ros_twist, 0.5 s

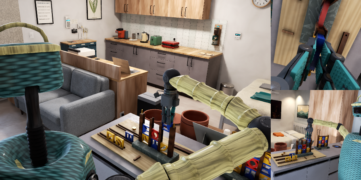R 658 -349 251, 0 0 -100, 83 -56 0, 11. Base. Camera -429 -320 821, 93 12 -36, 15 -99 4

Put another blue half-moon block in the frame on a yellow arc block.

twist: {linear: {x: 0.000, y: 0.000, z: -0.023}, angular: {x: 0.00, y: 0.00, z: 0.00}}
gripper: {position: 0.000}
cmd_vel: {linear: {x: 0.000, y: 0.000}, angular: {z: 0.000}}
